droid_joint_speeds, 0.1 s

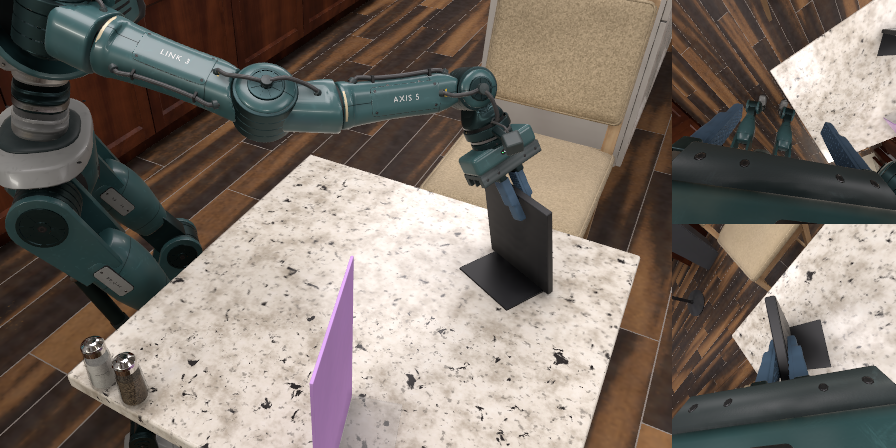R joints 68 31 -56 38 36 -68 86, 685 -463 164, 37 -39 -85, -92 -26 -28, 12. L joints 114 5 -90 74 -67 98 -109, 449 -34 418, 0 0 -100, 0 -100 0, 110. Torso joints 413. Camera 200 -1150 769, 20 75 -62, 96 -26 -1

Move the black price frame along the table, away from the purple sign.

[0.06, 0.06, 0.03, 0.14, 0.00, -0.15, -0.01, 0.99, 0.00, 0.00, 0.00, 0.01, 0.00, 0.00, 0.00, 0.00, 0.000]
